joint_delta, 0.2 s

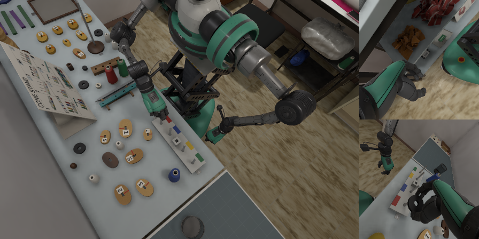R joints 56 8 -62 103 59 -78 -12, 356 164 900, -1 0 -100, 1 100 0, 45, tips 14 13 124, 25 73 126, 7 73 125, -11 43 56, -22 42 51. L joints -12 94 -64 121 156 25 -81, 118 364 625, -33 8 -94, -91 25 34, 30, tips 15 -24 124, 24 -69 125, 7 -69 126, -10 -40 66, -22 -39 59. Torso joints 240. Base. Camera 574 493 1698, -30 -28 -91, -78 62 7

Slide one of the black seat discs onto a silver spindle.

R499479490476497511491485t500514498i499493499m500493498r500500500l500500500 L500500500500500500500501t500500500i500500500m500500500r500500500l500500500 B500500500
